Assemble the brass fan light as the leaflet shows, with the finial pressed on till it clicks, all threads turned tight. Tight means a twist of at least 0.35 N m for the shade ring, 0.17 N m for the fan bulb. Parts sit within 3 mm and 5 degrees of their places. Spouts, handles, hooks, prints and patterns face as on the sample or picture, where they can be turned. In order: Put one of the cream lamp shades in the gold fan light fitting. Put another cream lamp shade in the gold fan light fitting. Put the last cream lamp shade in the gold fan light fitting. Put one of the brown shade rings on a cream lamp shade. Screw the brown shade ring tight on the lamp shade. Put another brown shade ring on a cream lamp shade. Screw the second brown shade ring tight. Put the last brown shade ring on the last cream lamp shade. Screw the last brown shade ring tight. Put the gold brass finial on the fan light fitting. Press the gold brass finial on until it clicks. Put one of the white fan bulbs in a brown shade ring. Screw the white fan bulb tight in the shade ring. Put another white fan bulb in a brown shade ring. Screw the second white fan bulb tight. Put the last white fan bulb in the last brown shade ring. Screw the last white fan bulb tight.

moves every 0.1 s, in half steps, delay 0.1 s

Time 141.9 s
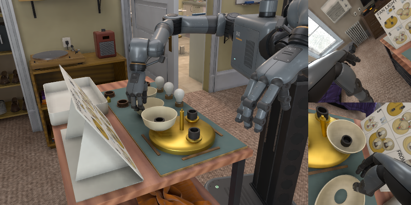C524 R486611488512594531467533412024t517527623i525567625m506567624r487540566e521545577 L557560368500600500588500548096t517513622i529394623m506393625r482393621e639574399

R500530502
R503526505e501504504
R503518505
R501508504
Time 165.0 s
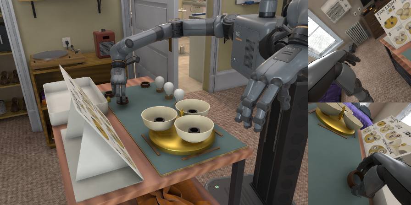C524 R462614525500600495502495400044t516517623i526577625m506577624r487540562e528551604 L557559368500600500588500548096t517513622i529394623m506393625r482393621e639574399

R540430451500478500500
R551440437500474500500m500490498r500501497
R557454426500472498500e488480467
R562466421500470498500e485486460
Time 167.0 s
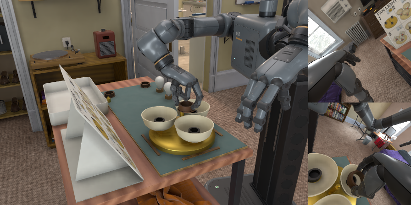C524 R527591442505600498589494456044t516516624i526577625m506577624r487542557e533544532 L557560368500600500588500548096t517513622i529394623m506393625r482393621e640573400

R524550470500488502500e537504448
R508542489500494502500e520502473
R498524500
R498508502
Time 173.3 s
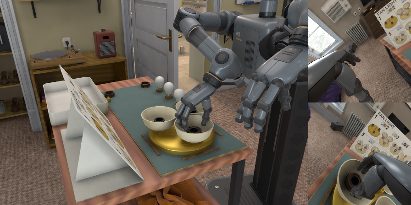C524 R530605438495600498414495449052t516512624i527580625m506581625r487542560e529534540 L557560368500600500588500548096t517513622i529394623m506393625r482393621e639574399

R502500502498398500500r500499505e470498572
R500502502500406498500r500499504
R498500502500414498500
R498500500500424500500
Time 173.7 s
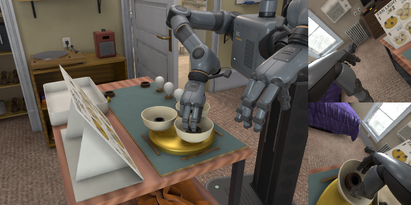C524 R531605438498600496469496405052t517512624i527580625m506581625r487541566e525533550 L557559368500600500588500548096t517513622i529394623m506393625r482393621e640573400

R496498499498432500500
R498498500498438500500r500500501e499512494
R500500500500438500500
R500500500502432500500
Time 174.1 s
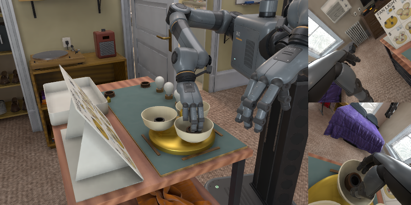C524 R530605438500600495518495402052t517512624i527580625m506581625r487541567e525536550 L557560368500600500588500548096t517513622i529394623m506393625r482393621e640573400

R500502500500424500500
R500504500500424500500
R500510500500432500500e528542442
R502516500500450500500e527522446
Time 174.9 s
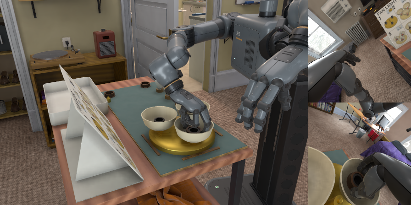C524 R531609438505600497578494438052t517512624i527580625m506581625r487541567e530553536 L557560368500600500588500548096t517513622i529394623m506393625r482393621e640573400

R500500500
hold
hold
Re500514500
Re502528502
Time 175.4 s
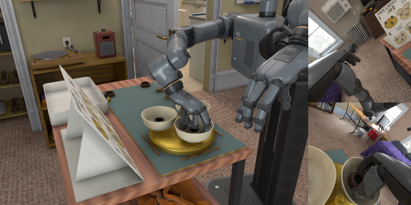C524 R530609438504600497578495438052t517512624i527580625m506581625r487541567e530554536 L557560368500600500588500548096t517513622i529394623m506393625r482393621e640573399

Rt500505500i500495500m500495500
R500500500500502500500t500511500i499490500m500489500e501514504
R500500498500504500500t500504500i500498500m500498500r500500499
R500500500500508500500t501510498i500497499m500496498r500500497
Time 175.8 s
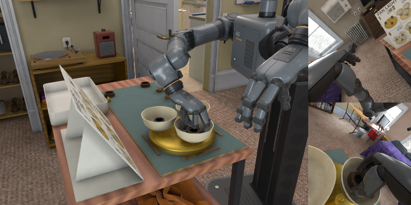C524 R531609438504600497577495437045t517515624i526576625m506577625r487541567e531557537 L557559368500600500588500548096t517513622i529394623m506393625r482393621e640573399

R498500500500518502500t502518496i500494498m500494497
R498500500500536502500t502519497i499492499m500492498r500500497
R498498500500556500500t501520497i499490499m500489498r500500497
R500498500500570500500r500500497e472470558
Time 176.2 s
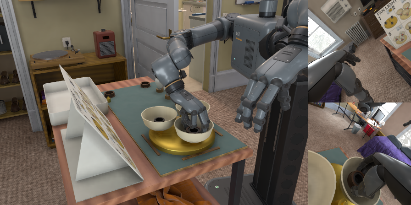C524 R530609438503600497563496423044t517517623i526577624m506578624r487541563e527557544 L557560368500600500588500548096t517513622i529394623m506393625r482393621e640573400

R500498502500576500500r500500497
R500498502498574500500t501520496r500500497
R500498502498570498500e491448523
R500498502498568498500r500501497
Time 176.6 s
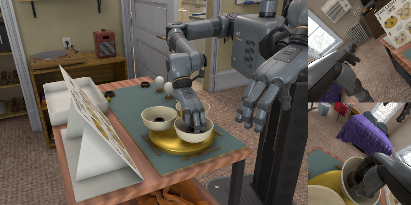C524 R530609438500600495515495401043t517517624i526577625m506578625r487541559e523547552 L557560368500600500588500548096t517513622i529394623m506393625r482393621e640573400

R500498502500574500500
R500498500500582500500
R500500500500590500500i499489498r500501499
R500498500500596500500e517516452
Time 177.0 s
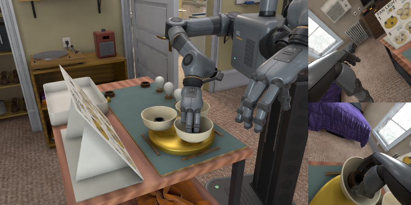C524 R530609438498600496460495408043t517517624i526577625m506578625r487542557e524549550 L557560368500600500588500548096t517513622i529394623m506393625r482393621e640573400

R500498498500600500500
R500498498500600500500e536508421
R500498500500600500500e545506415
R500498500502598500500e553500415
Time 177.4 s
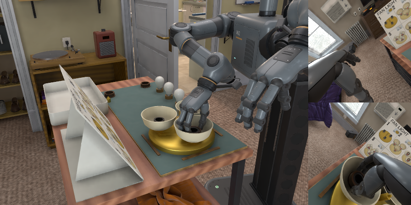C524 R530609438495600497410495458043t516517624i526576625m506578625r486542556e531551535 L557560368500600500588500548096t517513622i529394623m506393625r482393621e640573400

R500498500502582500500
R502498502502552500500
R502498502500522498500
R502498502500506500500
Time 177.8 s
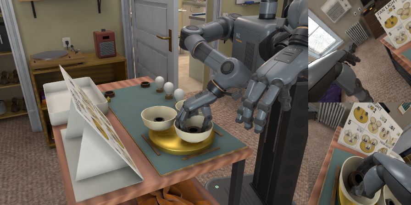C524 R530609437495600501400494506043t516517624i526576625m506577625r486542556e539552525 L557560368500600500588500548096t517513622i529394623m506393625r482393621e639574399

hold
hold
R502498502500498498500t502518497i499491499m500490498
R503496505t501508499i500496500m500496499e497488504
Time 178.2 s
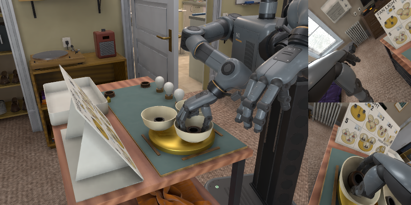C524 R530609437494600501400494507043t517517624i526576625m506577625r486542556e539552524 L557560368500600500588500548096t517513622i529394623m506393625r482393621e639574399

Rt500499500i500501500m500501500e497478504 Le500500500
R502494502500496500500
R502486502500490500500t499499500i500501500m500502500e492476509
R500480502498480500500t499498500i500502500m500502500e487464516
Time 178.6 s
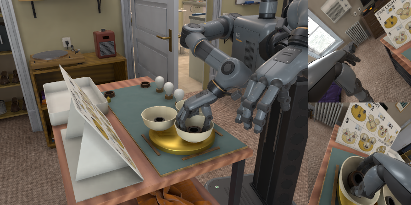C524 R531608438495600501400495505047t517515624i526578625m506579625r486542556e538548525 L557560368500600500588500548096t517513622i529394623m506393625r482393621e639574399

R500482502500458500500t500497500i500503500m500503500e472468537
R500484502500434500500i500502500m500501500r500499504e460478557
R500490502500412500500r500498506e452482578
R500496502498398500500r500498507e452490588
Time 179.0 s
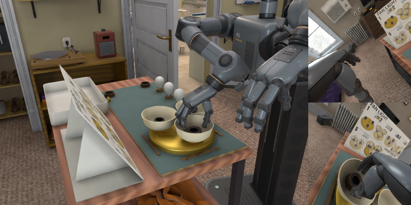C524 R531605438495600499405495468052t517512624i527581625m506581625r487542559e531542536 L557560368500600500588500548096t517513622i529394623m506393625r482393621e639574399

R500500502498390500500r500499505
R500500502498390500500r500500504e471494574
R500500502500402500500
R500500502500414500500
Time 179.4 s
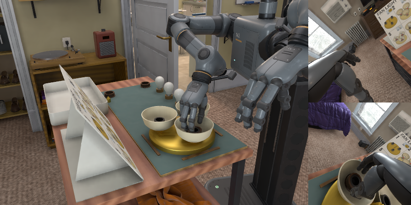C524 R531605438498600496456495410052t517512624i527581625m506581625r487540565e524540551 L557560369500600500588500548096t517513622i529394623m506393625r482393621e639574399

R498498500498420500500r500500501
R494498499498426498500
R496498499498430500500
R500500498500430500500e502544478
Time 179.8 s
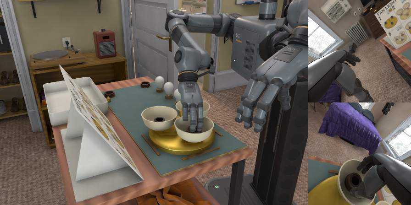C524 R530605438501600495512495401052t517512624i527581625m506581625r487540567e524541552 L557559368500600500588500548096t517513622i529394623m506393625r482393621e639574399

R498500500500424500500
R500500500500414500500
R500504500500418500500
R502510498500430500500e539518428
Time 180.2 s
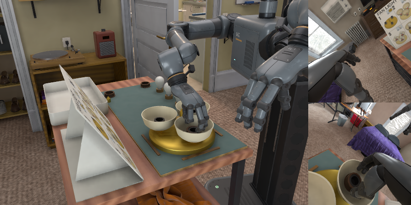C524 R530605438504600496564495423052t517512624i527581625m506581625r487540567e528553541 L557560368500600500588500548096t517513622i529394623m506393625r482393621e639574399

R502518500500450500500e534500441
R502520500500474502500e521498467
R500518502500492502500e507498483
hold
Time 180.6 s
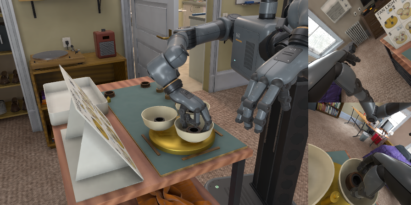C524 R531608438505600497584494446052t517512624i527581625m506581625r487540567e533553533 L557559368500600500588500548096t517513622i529394623m506393625r482393621e639574399

R498502502500500500500t500501500
hold
hold
Re500508500
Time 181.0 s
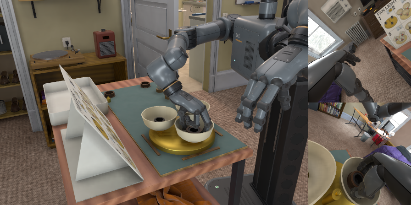C524 R530609438505600497584494446052t517512624i527581625m506581625r487540567e533553533 L557560368500600500588500548096t517513622i529394623m506393625r482393621e639574399

R500500500e502524502
Re504536503
Re506538503
Rt500505500i500495500m500494500e506530501
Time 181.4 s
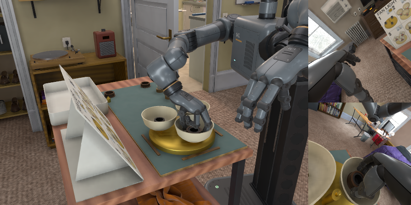C524 R530609438505600497584494446052t517513624i527581625m506581625r487540567e533559533 L557560368500600500588500548096t517513622i529394623m506393625r482393621e639574399

R500502500500504502500t500510500i499489500m500489500
R500500500500506502500t500504499i500498499m500498499e493496507
R500500502500508500500t501511498i500498499m500498498r500500498e490488510
R498502502500518500500t502518497i500494499m500494498r500500497e483486525
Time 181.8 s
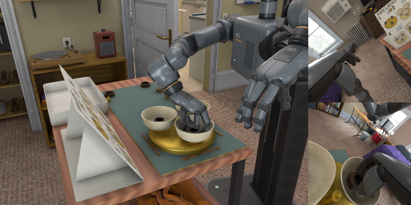C524 R531609438504600497583495444046t516515624i526577625m506578625r487540567e532560534 L557560368500600500588500548096t517513622i529394623m506393625r482393621e639574399

R500500500500536500500t502519497i499492499m500492498r500500497
R500498500500558500500t502520497i499489499m500489498r500500497e465486563
R500498500500576500500r500500497e464452570
R502498498500582500500r500500497e473396554 Le502498500
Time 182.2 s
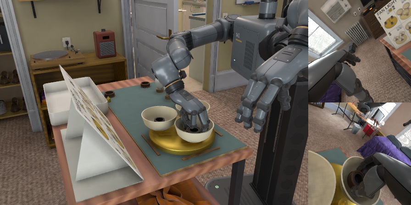C524 R530610438503600496560495420044t517517623i526577625m506577624r487540563e526555546 L557560368500600500588500548096t517513622i529394623m506393625r482393621e639574399

R502500500498572500500r500500497e493374527
R500498500498560500500
R500498500500554498500r500501497e518414491
R500498500500552498500e523424484
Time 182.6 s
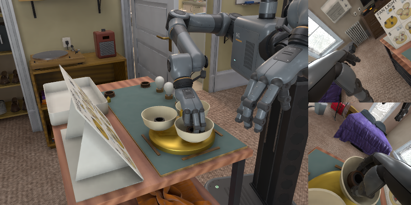C524 R530610438500600495514495401043t516516624i526577625m506577625r487540559e526532549 L557560368500600500588500548096t517513622i529394623m506393625r482393621e639574399

R502500502500554498500
R502500500500560500500t502520496r500501499
R502500500498566500500
R502500500498576500500e499528485
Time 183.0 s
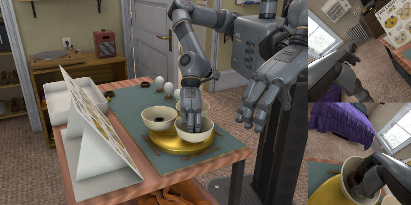C524 R530610438498600496473495404043t516517624i526577625m506577625r487542557e527529547 L557560368500600500588500548096t517513622i529394623m506393625r482393621e639574399

R500500498500592498500e514516458
R500500498500604498500
R500500498500610500500e540512418
R500500498500598500500
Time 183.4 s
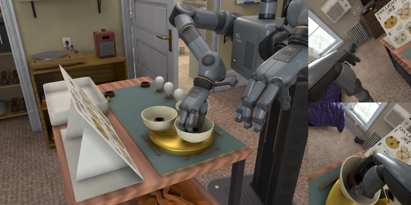C524 R530610438496600497418495443043t516517624i526577625m506577625r487542557e532532536 L557559368500600500588500548096t517513622i529394623m506393625r482393621e639574399

R500500500502572500500
R500500500502544498500
R500500500500520498500
R500500502500506500500
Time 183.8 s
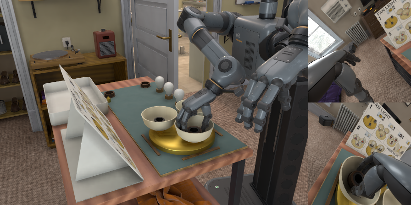C524 R530609438495600499401495485043t516516624i526577625m506577625r487542557e537535527 L557560368500600500588500548096t517513622i529394623m506393625r482393621e639574399

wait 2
Rt501511498i500494499m500495498
R500498500t500501500i500499500m500499500
R500498500500498500500t500499500i500501500m500501500
R502496500500496500500t500499500i500502500m500502500
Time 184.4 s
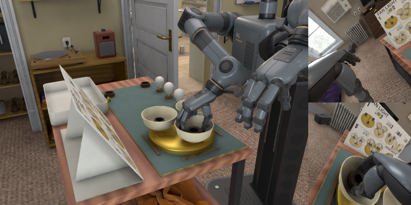C524 R530609438495600499401495486046t516515624i526577625m506577625r487542557e537535527 L557560368500600500588500548096t517513622i529394623m506393625r482393621e639574399

R502488502500490500500t500499500i500502500m500502500
R502482500500480500500t500498500i500503500m500503500e490482518
R500480500500458500500t500497500i500503500e481476535
R500482502500436500500t500498500i500502500r500499504e469478555
